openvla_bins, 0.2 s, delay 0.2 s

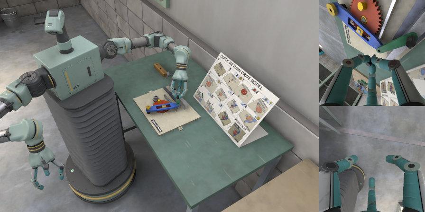R -453 300 1018, 12 89 43, -99 16 -5, 75, tips 0 -46 147, 39 23 146, -39 22 146. L 108 -61 1436, -11 98 17, 18 -15 97, 8, tips 0 7 145, 11 -6 146, -14 -7 146. Base. Camera 1057, -1 -72 -70

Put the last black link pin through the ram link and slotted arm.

128 128 128 128 128 128 135 128 128 128 128 128 128 128 128 128 128 128 128 128 128 128 0 128 128 128 128 128 128 128 128 128 128 128 128
